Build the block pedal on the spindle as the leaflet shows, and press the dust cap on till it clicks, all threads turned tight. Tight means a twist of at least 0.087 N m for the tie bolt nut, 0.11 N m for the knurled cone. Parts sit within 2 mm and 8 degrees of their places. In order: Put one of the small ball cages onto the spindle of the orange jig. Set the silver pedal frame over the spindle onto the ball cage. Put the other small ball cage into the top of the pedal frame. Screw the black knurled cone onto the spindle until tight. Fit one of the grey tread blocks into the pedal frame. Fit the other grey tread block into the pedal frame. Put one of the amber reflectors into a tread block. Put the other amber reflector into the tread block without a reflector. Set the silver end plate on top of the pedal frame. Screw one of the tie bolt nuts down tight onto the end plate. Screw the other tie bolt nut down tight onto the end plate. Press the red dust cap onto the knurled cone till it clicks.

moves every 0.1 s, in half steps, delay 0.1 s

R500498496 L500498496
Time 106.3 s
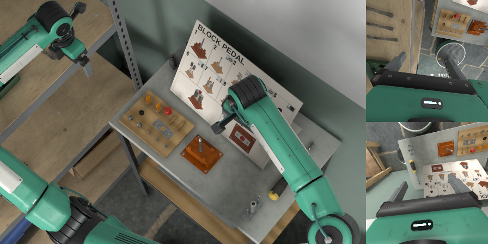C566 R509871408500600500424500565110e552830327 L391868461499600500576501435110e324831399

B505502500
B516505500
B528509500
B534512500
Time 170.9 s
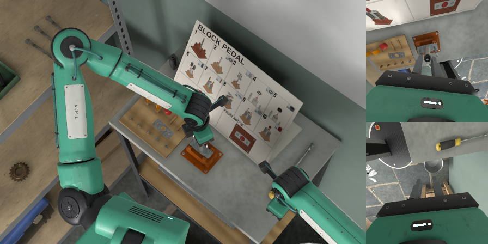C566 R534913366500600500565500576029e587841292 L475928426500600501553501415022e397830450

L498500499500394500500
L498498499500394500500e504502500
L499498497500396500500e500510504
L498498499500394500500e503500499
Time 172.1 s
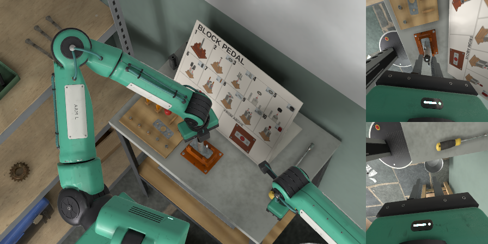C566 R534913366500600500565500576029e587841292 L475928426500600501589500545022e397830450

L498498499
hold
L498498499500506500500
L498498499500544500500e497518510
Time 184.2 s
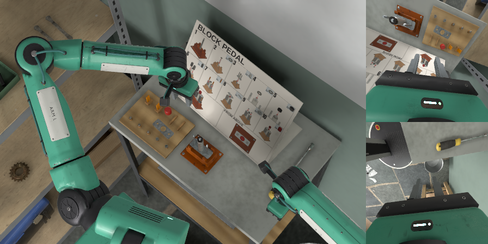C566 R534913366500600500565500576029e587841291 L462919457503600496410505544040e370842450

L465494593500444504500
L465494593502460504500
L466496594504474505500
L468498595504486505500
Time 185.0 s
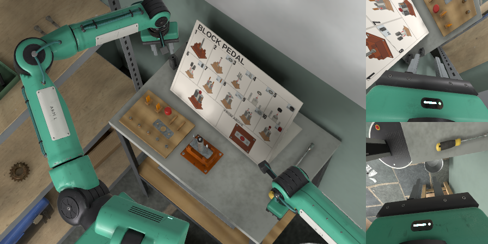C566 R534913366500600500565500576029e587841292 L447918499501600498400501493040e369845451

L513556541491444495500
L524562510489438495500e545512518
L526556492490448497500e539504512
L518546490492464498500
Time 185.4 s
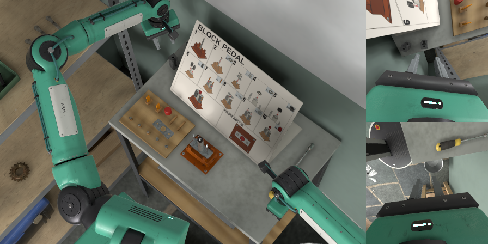C566 R534913367500600500565500576029e587841292 L449929509505600493411501455040e377849455

L510536492494478499500
L505524496
L501510498501498498500
L499502497
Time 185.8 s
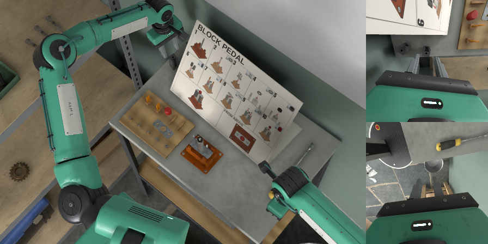C566 R534913366500600500565500576029e587841292 L452938508508599489421499439040e381851457

hold
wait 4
L500496496
hold
hold
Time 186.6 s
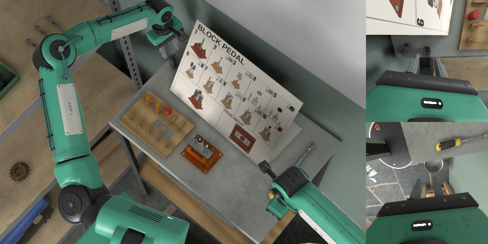C566 R534913366500600500565500576029e587841292 L452938508508599490421500439040e381851457

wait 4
L502508497
L503522495499500502500
L503530495
L505534496
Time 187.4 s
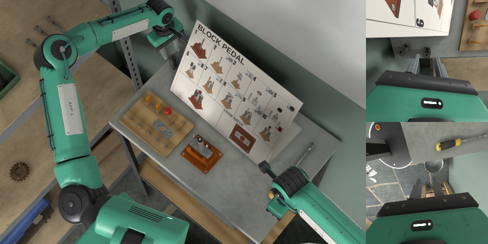C566 R534913366500600500565500576029e587841292 L452941507508599489421500439040e382852457

L502532497e520506505
L499526497e524496503
L499518497e519502504
L499510497e511506505
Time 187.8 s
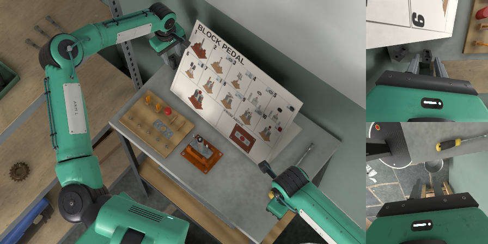C566 R534913366500600500565500576029e587841292 L453948507507599489421499439040e385853458

hold
hold
hold
L501498498500500500460
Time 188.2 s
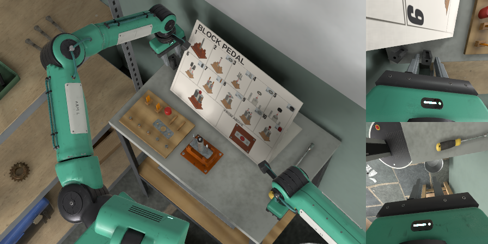C566 R534913366500600500565500576029e587841292 L453950507508599489421499439040e386853458

hold
hold
hold
L500490496
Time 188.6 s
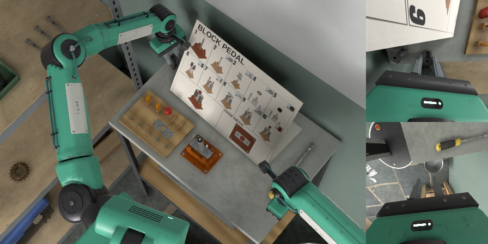C566 R534913366500600500565500576029e587841292 L453950507508599489421499439023e386853459

L499478495
L495462485500498500500
L488444469500492500500
L482430452500488500500
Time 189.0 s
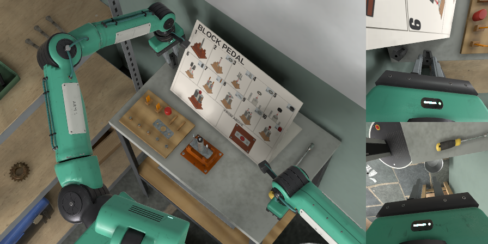C566 R534913366500600500565500576029e587841292 L452944505508599489422499438023e384851458

L476426439500484500500
L476426432499482502500
L480426429497482501500e452460464
L489428426497484501500e460464466
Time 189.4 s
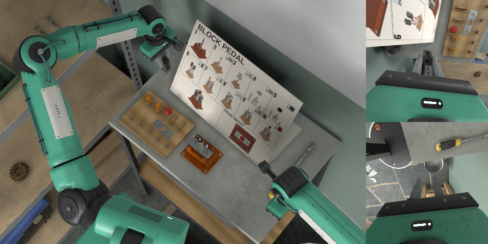C566 R534913366500600500565500576029e587841292 L447929492509599491430500429023e370842451

L500432418499488502500e468468469
L516440416499490502500e485466475
L530448415497492501500e504464481
L545456415
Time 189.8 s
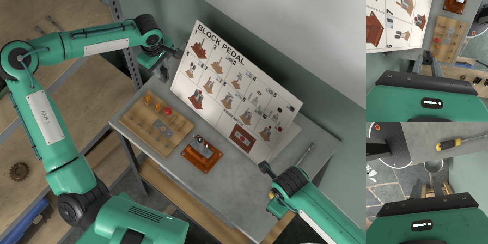C566 R534913366500600500565500576029e587841292 L448915475510599492437500422023e362835443

L554464416500500500500
L558468416
L558470416
L556478415
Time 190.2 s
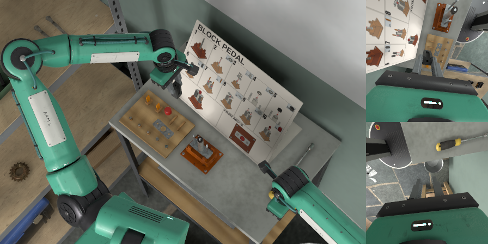C566 R534913366500600500565500576029e587841292 L460908457509599492437500422023e367826440

L555486414e547476500
L554496416e543502517
L550506418e543516526
L545512422e544520527
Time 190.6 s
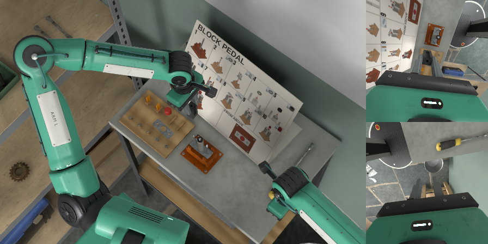C566 R534913366500600500565500576029e587841292 L472906439509599492437500422023e377821440

L540516426e548524529
L534518436e548520525
L527516448e544506513
L521512461e536500506
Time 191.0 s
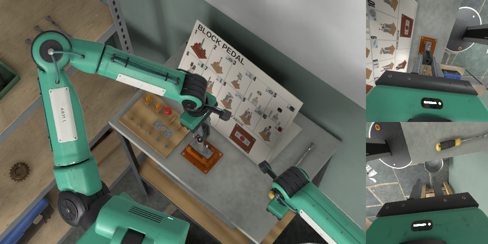C566 R534913366500600500565500576029e587841292 L480910424509599492438500422023e387825445

L513506475e522506506
L506502487e509510508
hold
hold
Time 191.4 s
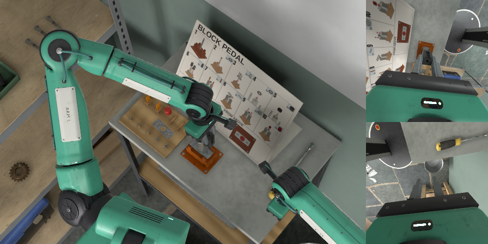C566 R534913366500600500565500576029e587841292 L483911420510599492437500422023e393825446

hold
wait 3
L498500499
hold
hold
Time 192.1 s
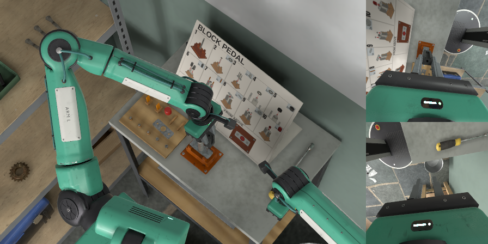C566 R534913366500600500565500576029e587841292 L483911420510599492437500422023e393825446

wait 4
L495506501501500498500
L489512503
L488514504
L490514505500502500500
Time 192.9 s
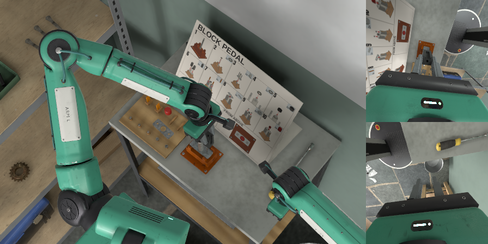C566 R534913366500600500565500576029e587841292 L482913420511599492437501422023e392826447

L495514501
L497514498
L498514499
L498514499
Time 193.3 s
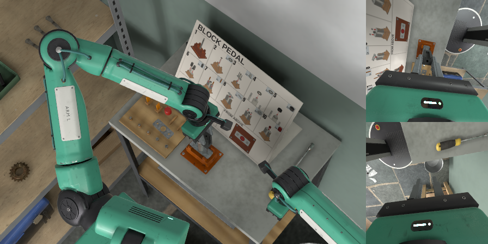C566 R534913366500600500565500576029e587841292 L480916421510599492437500423023e391828448

L498512499
L499510497
L498506499
hold
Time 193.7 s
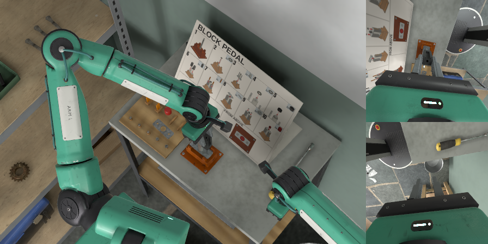C566 R534913366500600500565500576029e587841292 L480920421510599492437500423023e392829448

hold
L498508499
L498518499
L498534499
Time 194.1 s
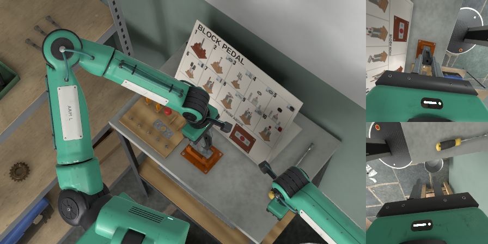C566 R534913366500600500565500576029e587841292 L480921421511599492437501423023e393829449

L498546499
L498548499
L498544499
L497534498502498501500
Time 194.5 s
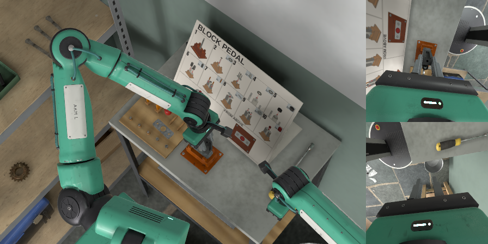C566 R534913366500600500565500576029e587841292 L481930421510599492437500423023e397832450

L497524498
L498516499
L497512501
hold
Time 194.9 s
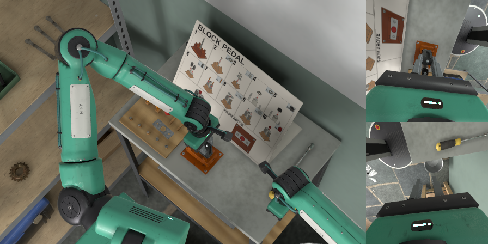C566 R534913366500600500565500576029e587841292 L481936421510599492437500422023e400833452

hold
L497502501500500500510
L497502501500500500507
L498500499
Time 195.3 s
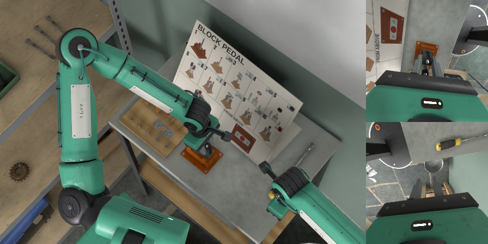C566 R534913366500600500565500576029e587841292 L480937422510599492437500422034e400834452

hold
L499494497
L499484497
L497470501
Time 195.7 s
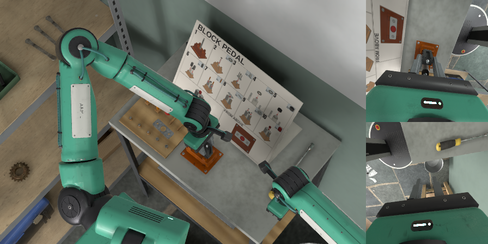C566 R534913366500600500565500576029e587841292 L480937422510599492437500422030e400834452

L492450509501504498500
L483436520502510497529
L471442541505522496500
L458454561508532495500
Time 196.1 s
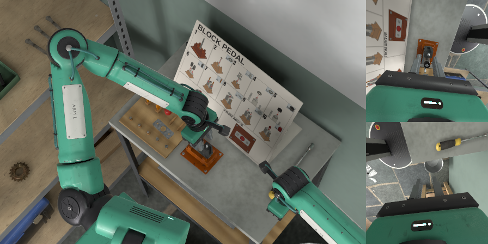C566 R534913366500600500565500576029e587841292 L479927424511599493435502424036e392831450

L453462574508534495500
L451464578507534497500e418540500
L452468583507532497500
L453474589507528497500
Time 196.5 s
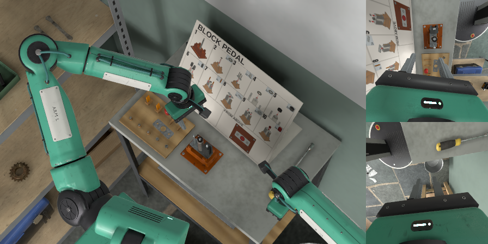C566 R534913366500600500565500576029e587841292 L469918439513599494418508443059e373838449

L455482594505522499500
L461490596502516501500
L464496598502514501500
L464498598503512502500
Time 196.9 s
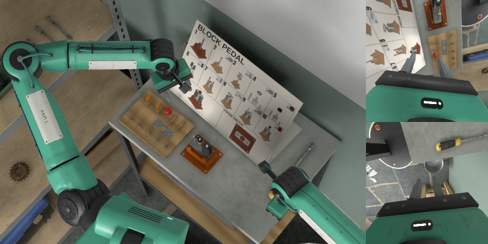C566 R534913366500600500565500576029e587841292 L460914460514599494409510459059e362845448

L463500597503510502500
L465500596502510501500
L466500599502510501500
L469502598502510501500e523514516
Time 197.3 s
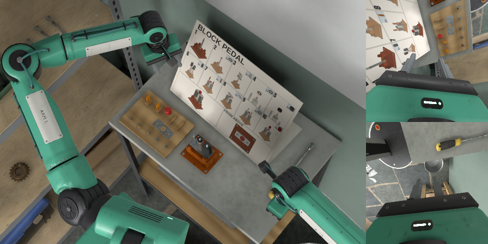C566 R534913366500600500565500576029e587841292 L452914482513599493406510467059e360848449

L483516597503510499500
L500532593505508499500e556498523
L525546578507504497500e573490523
L547556566509502494500e583494525
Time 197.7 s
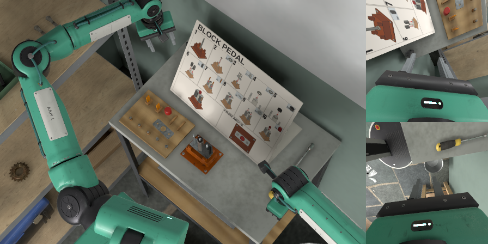C566 R534913366500600500565500576029e587841292 L448918504512599493404510475059e367850453

L555560552510500492500e576510525
L552558541509498494500e565524523
L540552527508498495500e552522518
L527542517505498496500e542514512
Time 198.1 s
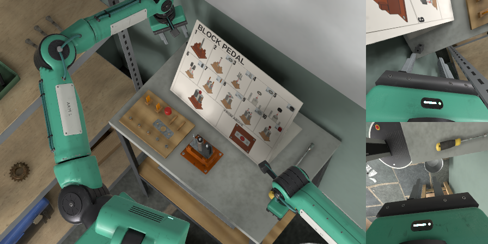C566 R534913366500600500565500576029e587841292 L458931517517599497404516476059e382852457

L516530508e532506505
L507518500e521502504
L502506497503500499500e511500502
L502500497
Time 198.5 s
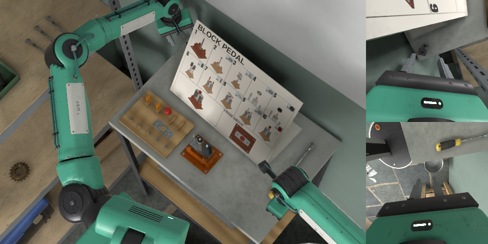C566 R534913366500600500565500576029e587841292 L462939519519598499405518475059e388853459

hold
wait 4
L500496496
hold
hold
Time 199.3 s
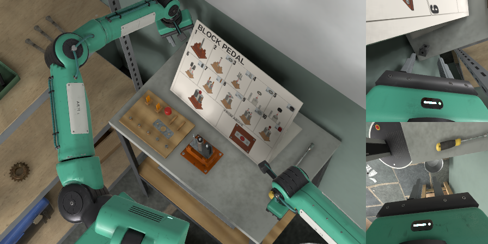C566 R534913366500600500565500576029e587841292 L462939519519598500405518476059e388853459

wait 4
L507506497
L511518497
L513526498
L510530499e525512506
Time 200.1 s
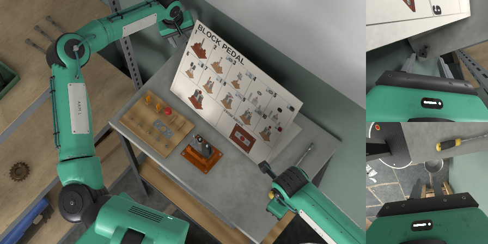C566 R534913366500600500565500576029e587841292 L464941519519598500405518476059e390854459

L507530497e527506505
L502526497e526504504
L499518497e519500500
L499510497e515504502
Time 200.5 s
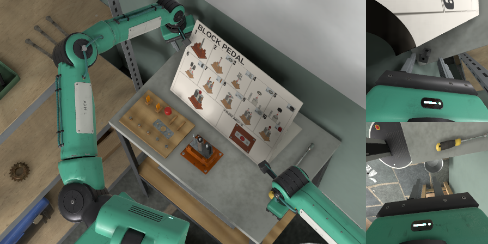C566 R534913366500600500565500576029e587841292 L465948519519598499405518476059e394855460

L499502497e511504502
Le511502502
hold
hold
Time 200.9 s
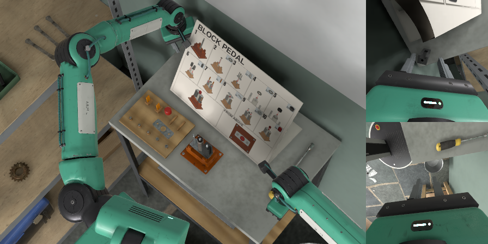C566 R534913366500600500565500576029e587841292 L465950519519598500405518476059e395855460

L499498497500500500460
L499498497500500500460
L499496497500500500460
L499496497500500500468
